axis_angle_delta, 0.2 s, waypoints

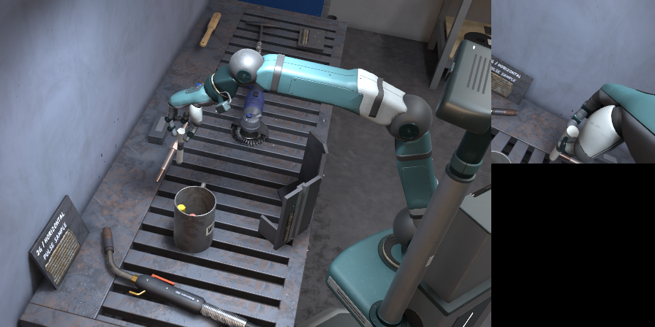R 449 460 1070, -5 16 -99, 81 59 5, 6, tips 16 32 124, 15 62 125, 6 44 68. Camera -428 943 1908, 58 -45 -67, -54 -84 10

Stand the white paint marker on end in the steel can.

position: -5.4 -0.2 0.2; rotation: -0.41 -0.16 0.90 9.0; gripper: 0.3; thumb: 0.0 0.2 0.0; index: 0.1 -0.3 0.0; middle: 0.0 0.0 -0.1
